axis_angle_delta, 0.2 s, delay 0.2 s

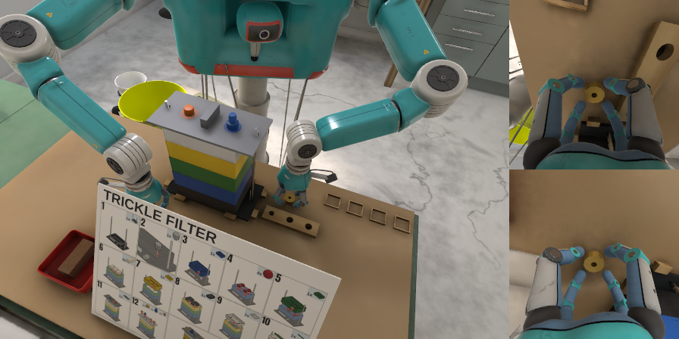R 453 -247 37, 0 0 -100, -65 76 0, 42, tips 0 -28 123, 28 0 123, 0 28 123, -28 0 123. L 388 110 36, 1 0 -100, 83 56 0, 42, tips 0 28 123, 27 0 123, 0 -27 123, -27 0 123. Base. Camera 860 -15 702, -65 3 -76, -1 100 5

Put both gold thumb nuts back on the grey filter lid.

right position: 0.0 0.0 -0.3; thumb: 0.0 -0.1 0.0; index: 0.0 0.0 0.0; middle: 0.0 0.0 0.0; ring: 0.0 0.0 0.0
left position: 0.0 0.0 -0.3; rotation: -0.09 -0.95 -0.30 0.1; gripper: 4.2; thumb: 0.0 0.1 0.0; index: 0.0 0.0 0.0; middle: 0.0 0.0 0.0; ring: 0.0 0.0 0.0
base: 0.0 0.0 0.0
